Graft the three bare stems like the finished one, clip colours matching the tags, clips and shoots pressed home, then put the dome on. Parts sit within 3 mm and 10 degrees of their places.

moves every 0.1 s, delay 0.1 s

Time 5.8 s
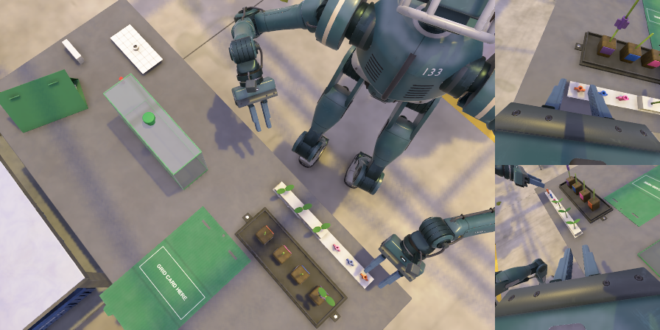C573 R510743355526564428406500466019e500756451 L584771255446569452434500575042e686741301

hold
hold
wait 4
L497506502
L494513504500501500500
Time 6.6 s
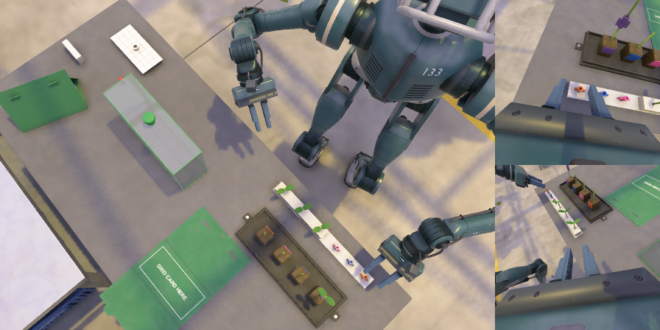C573 R510743355526564428406500466019e500756451 L584771255446569452434500575042e686741301

L492517501
L493516496
L495513496
L497510496
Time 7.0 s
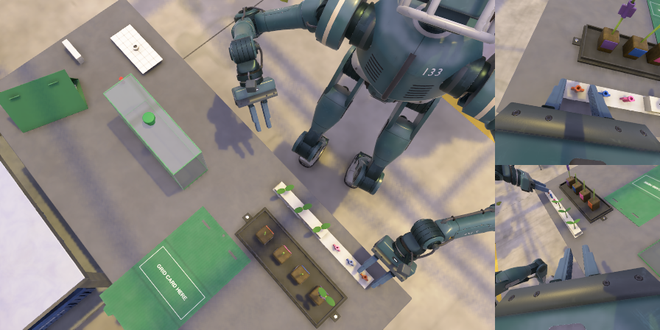C573 R510743355526564428406500466019e500756451 L580778255445569453434500575042e683744301

L498506498
hold
hold
L500500500500500500460
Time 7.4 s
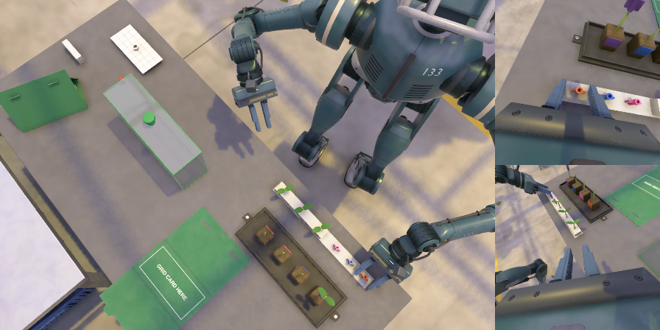C573 R510743355526564428406500466019e500756451 L579781254446569453434500575042e682746302

L500500500500500500460
L500500500500500500460
L500500500500500500467
hold
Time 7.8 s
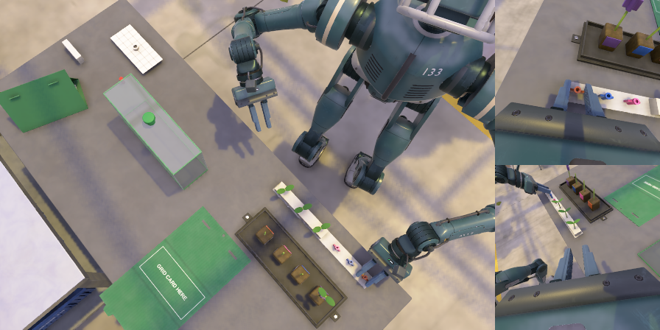C573 R510743355526564428406500466019e500756451 L579781255445569453435500576025e682746302

hold
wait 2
L501489498
L500478498
L496466497
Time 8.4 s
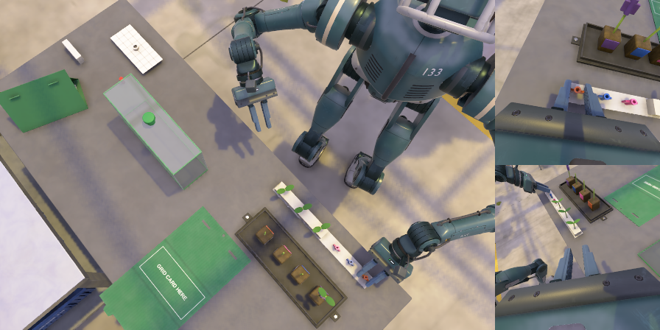C573 R510743355526564428406500466019e500756451 L579778254445569453434500575025e682745301

L488462499
L475467507
L465479516
L460489522
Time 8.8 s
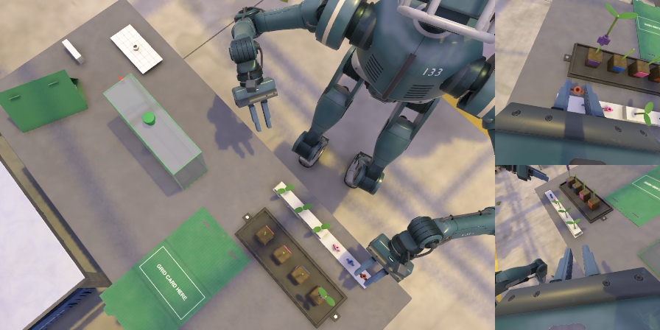C573 R510743355526564428406500466019e500756451 L572763256446569453434500575025e676741297

L459495524
L458497524
L458497524
L458497524
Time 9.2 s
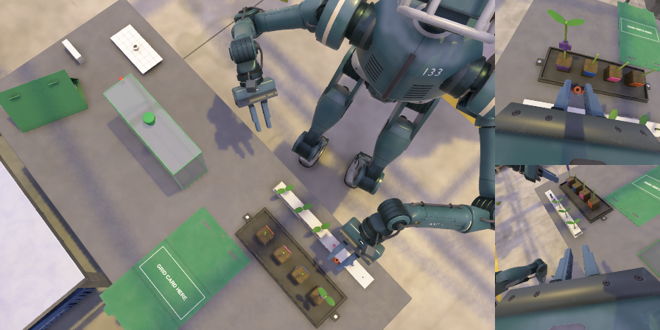C573 R510743355526564428406500466019e500756451 L553761267446569452434500575025e658743295

L458496525
L459496524500500499500
L459497524e456499511
L458497525
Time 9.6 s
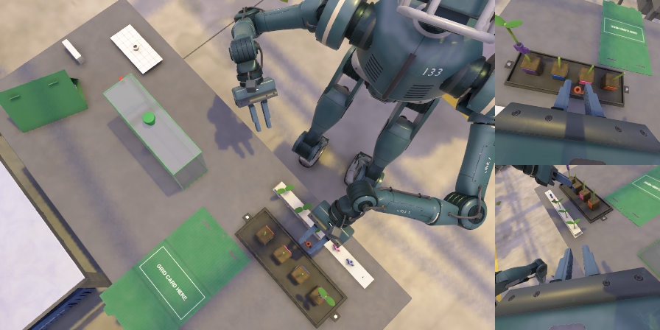C573 R510743355526564428406500466019e500756451 L535759277446570452434501575025e639742297

L460497524
L466497520
L474498515
L484498510
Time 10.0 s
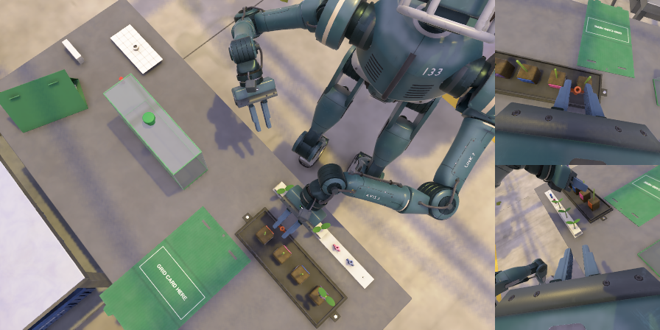C573 R510743355526564428406500466019e500756451 L518758287446570452434501575025e621740303

L492499505
L496500502
L498500501
hold
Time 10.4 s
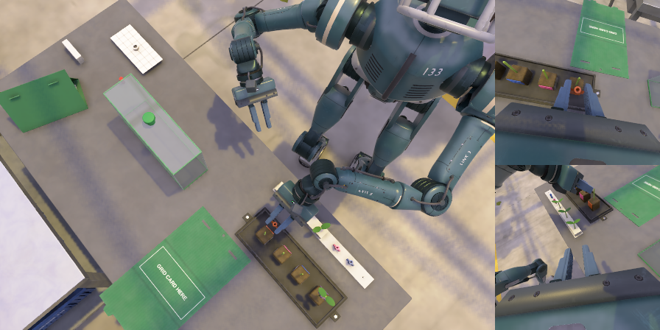C573 R510743355526564428406500466019e500756451 L515758289446570452434501575025e617739305

hold
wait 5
L493498494
L487497489
L487497490
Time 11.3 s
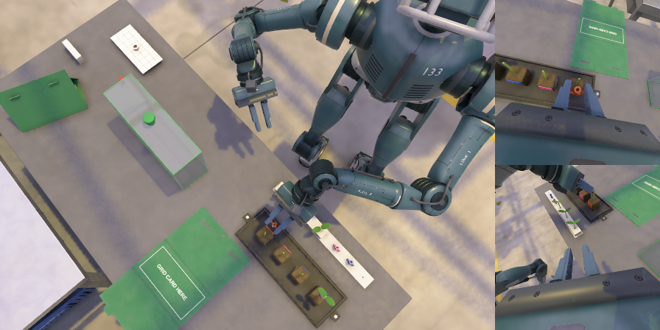C573 R510743355526564428406500466019e500756451 L514757288446570452434501575025e616738305

L490499492
L493501494500500501500
L496502498
L499503499
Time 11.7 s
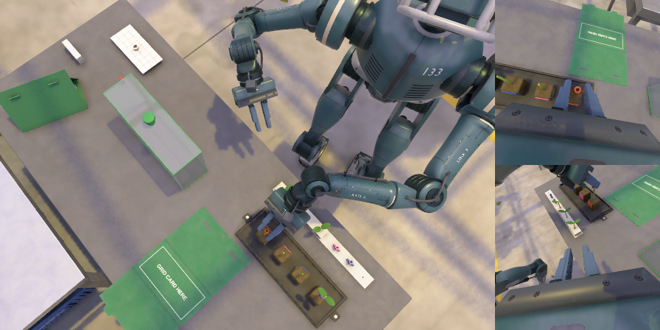C573 R510743355526564428406500466019e500756451 L509757284446570453434500575025e612736307

L500503500
L500505500
L500506500
hold
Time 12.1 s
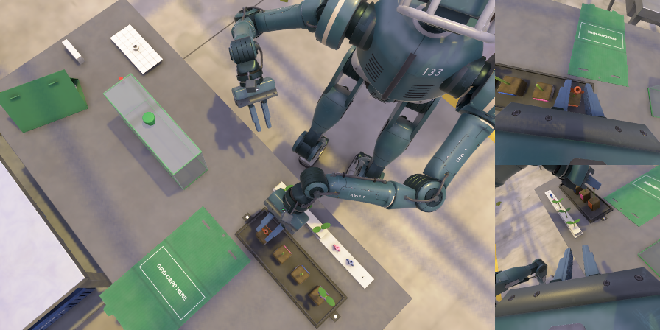C573 R510743355526564428406500466019e500756451 L508758284446569453434500575025e612737307

L500502499
hold
hold
L501506499
L501512499
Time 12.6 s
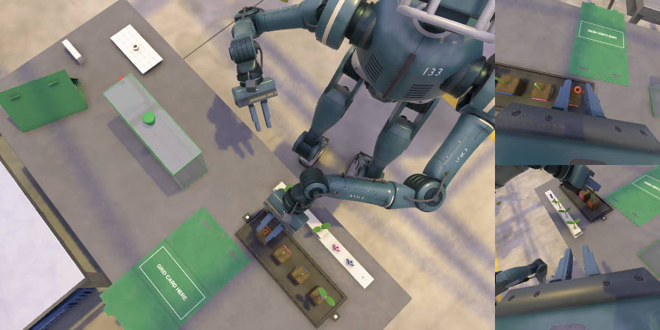C573 R510743355526564428406500466019e500756451 L508760285446569453434500575025e612737307

L500514499
L501518499
L501519499
L501517498
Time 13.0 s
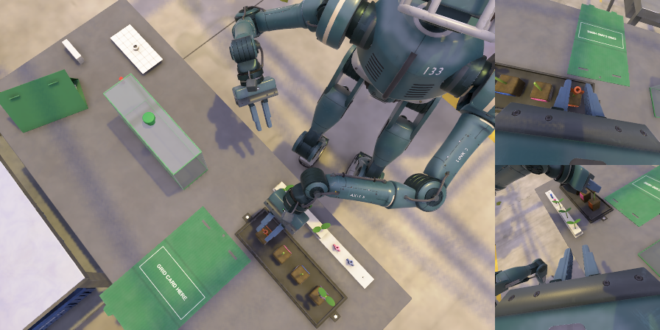C573 R510743355526564428406500466019e500756451 L508760285444567452434500576025e613739307

L500510498
L500503498
L500501499
hold
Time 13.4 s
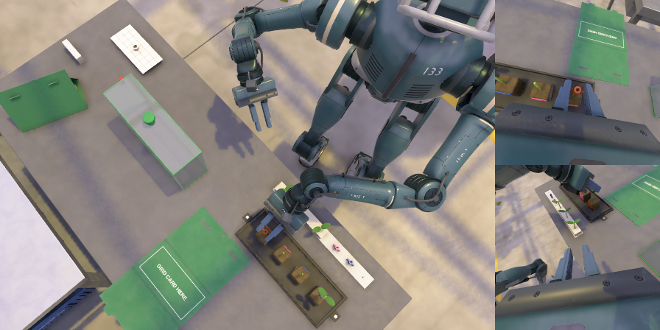C573 R510743355526564428406500466019e500756451 L508761285445569453434500576025e612738307

hold
L501501499500500500517
hold
hold
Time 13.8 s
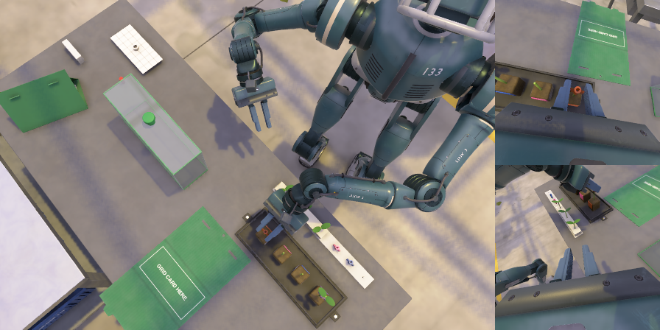C573 R510743355526564428406500466019e500756451 L509761284446569453434500575030e612738307

L499499501
L504499505
L513498512
L523498512
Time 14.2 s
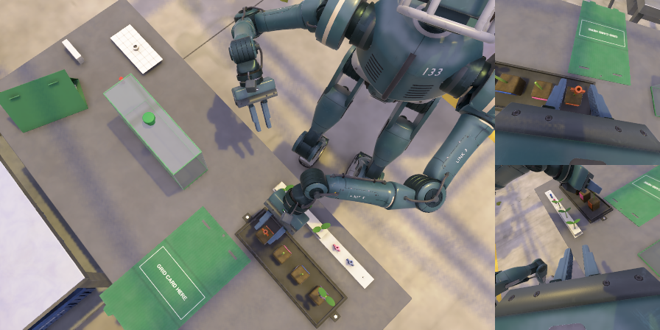C573 R510743355526564428406500466019e500756451 L509761285446569453434500575042e613738307

L533498504
L540499495
L543499489500500500500
L544498485
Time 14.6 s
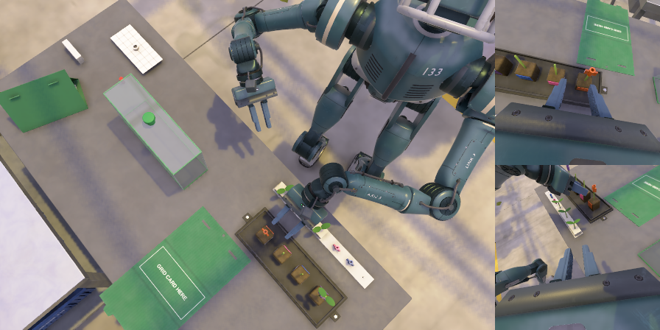C573 R510743355526564428406500466019e500756451 L523760287445569452434500575042e625742301

L545498484499500500500e544507490
L545499484499500501500
L544499484
L543503486
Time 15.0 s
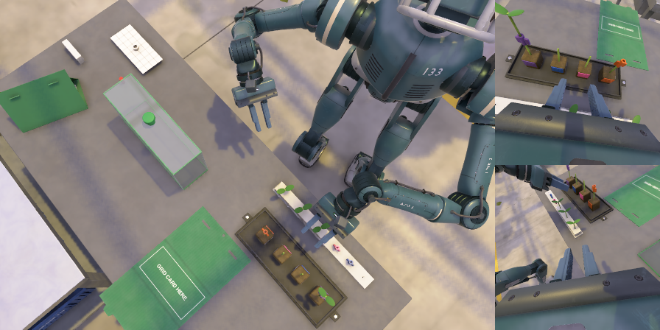C573 R510743355526564428406500466019e500756451 L543759280445568452434500575042e645745297

L543512489500500500500
L535521495
L522529502
L512529505500500500500
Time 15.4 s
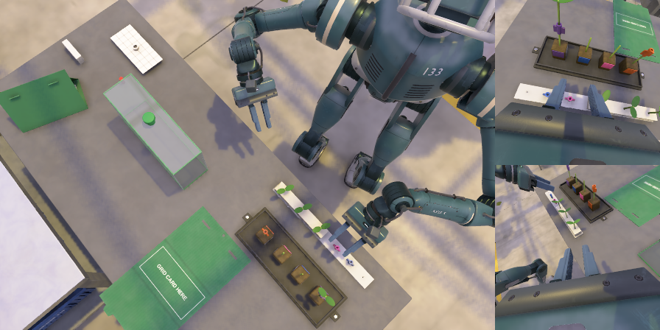C573 R510743355526564428406500466019e500756451 L561763276444567451434500575042e664746297

L506519503
L503511502
L501507502
hold
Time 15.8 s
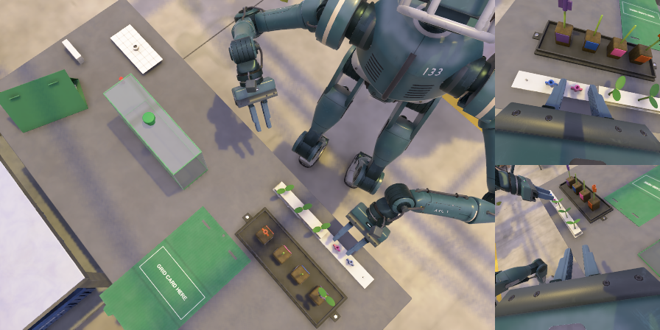C573 R510743355526564428406500466019e500756451 L564773277444567452434500575042e669749300

L500501500
hold
hold
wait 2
L497508497
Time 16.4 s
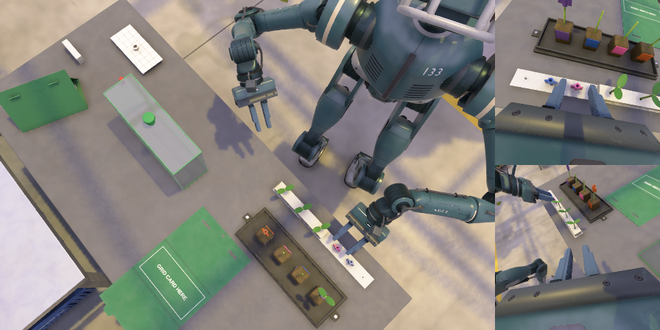C573 R510743355526564428406500466019e500756451 L564774278444567452434500575042e670749300

L493515494
L492516495
L494512496499500500500
L497507498
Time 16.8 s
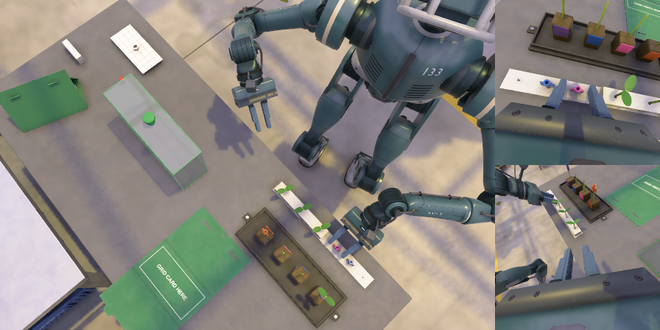C573 R510743355526564428406500466019e500756451 L562779276444567451434500575042e668751300

hold
hold
L500500500500500500460
L500500500500500500460
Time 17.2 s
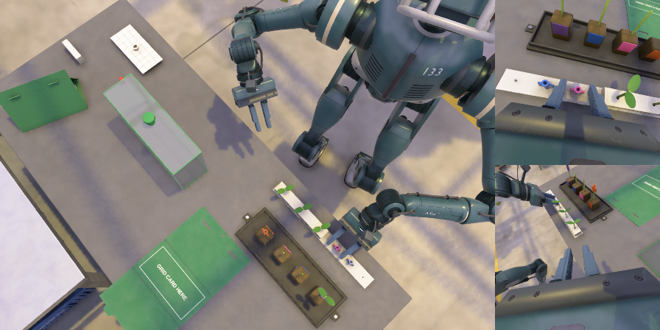C573 R510743355526564428406500466019e500756451 L561780275444567451434500575041e667752301

L500500500500500500463
hold
hold
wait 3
L500489499
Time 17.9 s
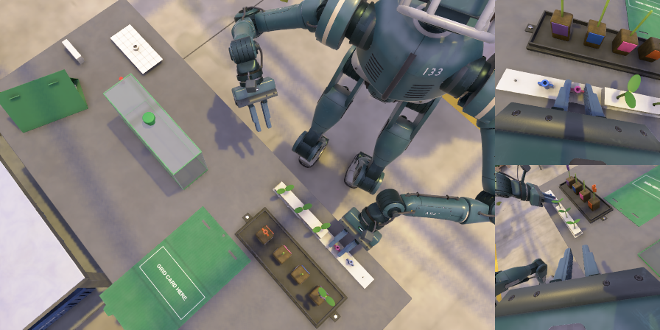C573 R510743355526564428406500466019e500756451 L561780275444567451434500575025e667752301

L499478499
L495467497
L488462496
L474466497
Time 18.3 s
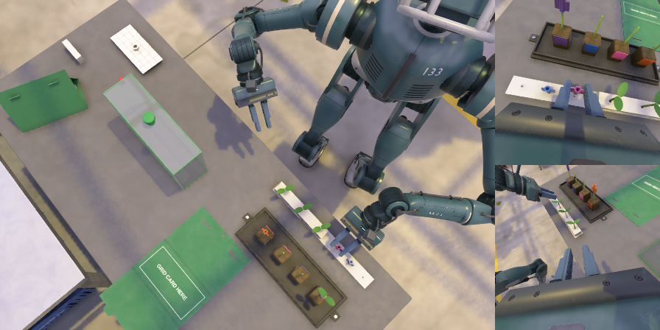C573 R510743355526564428406500466019e500756451 L560772275444567451434500575025e665748299

L461475499e457494495
L455484501
L453489502
L457491503500500501500
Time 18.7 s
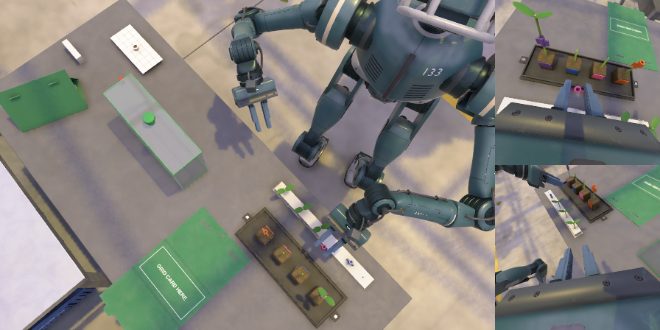C573 R510743355526564428406500466019e500756451 L545760274444567451434500575025e648744296

L463493503
L475496501
L486498501
L493499501
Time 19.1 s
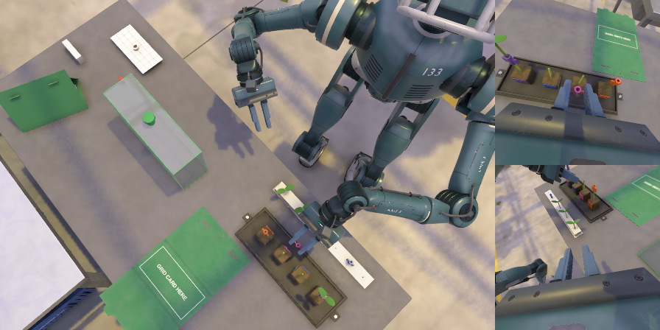C573 R510743355526564428406500466019e499756451 L529757275444567451434500575025e632741298

L496499500
hold
hold
hold
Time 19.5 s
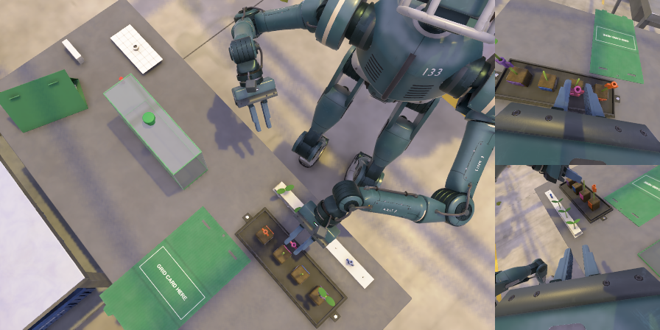C573 R510743355526564428406500466019e500756451 L527757275444567451434500576025e630740298

L500500500
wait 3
L493500495
L487500490
L487501489
L490501491
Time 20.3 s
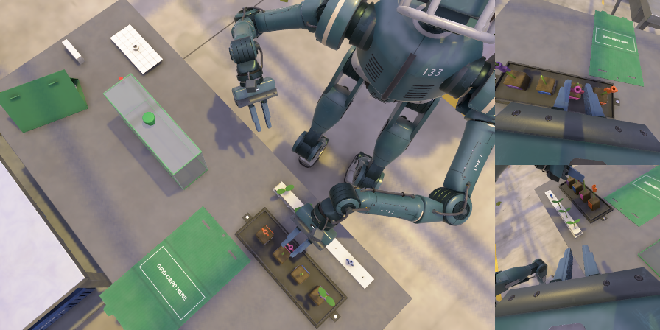C573 R510743355526564428406500466019e500756451 L524757273444567451434500575025e628739299

L494501494
L496501497
L498502499
L500503499
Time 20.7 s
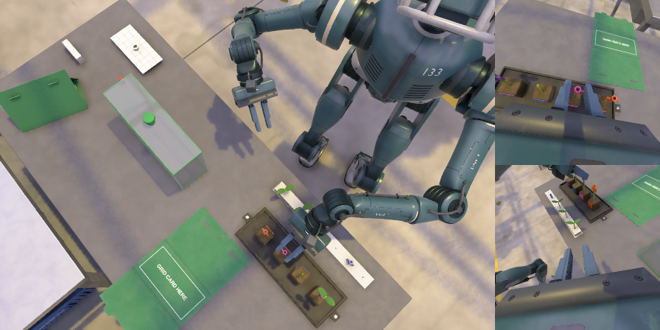C573 R510743355526564428406500466019e500756451 L521757270444567452435500576025e625738300

L501505500
L501506500
L500505500
hold
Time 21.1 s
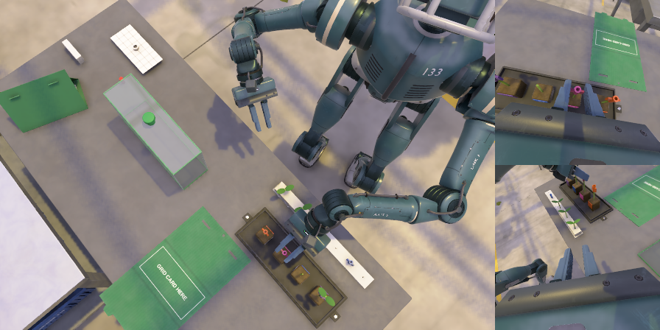C573 R510743355526564428406500466019e500756451 L521758270444566451435500576025e625739300

hold
L499502500
L499498501
hold
L500500500
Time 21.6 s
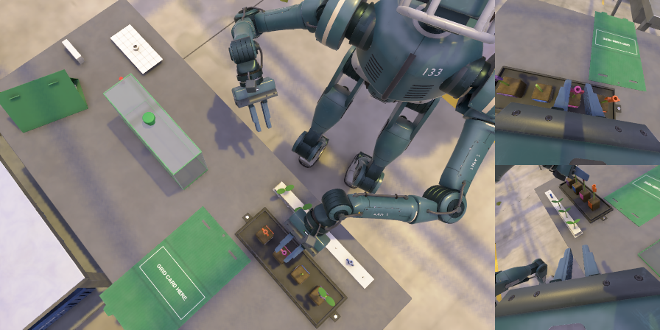C573 R510743355526564428406500466019e500756451 L520758271444567451435500576025e625739300

L500504500
L500506499
L500504500
hold
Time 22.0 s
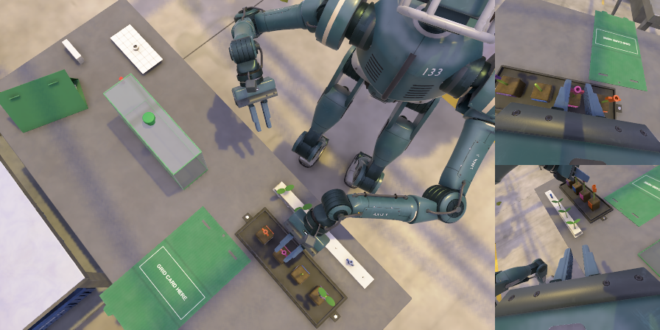C573 R510743355526564428406500466019e500756451 L520760271444567451435500576025e625739300

hold
L500506499
L500512499
L500514499
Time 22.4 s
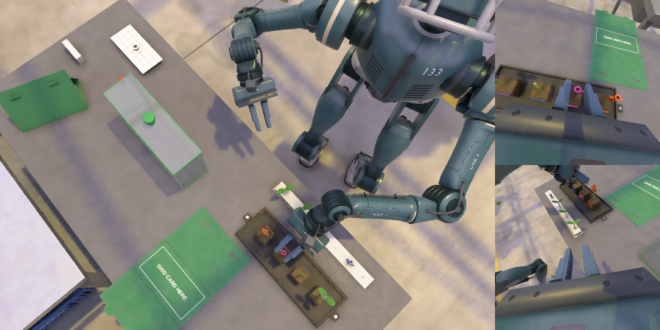C573 R510743355526564428406500466019e500756451 L520760271444567451435500576025e625740300

L500518499
L500519499
L500517499
L500510499
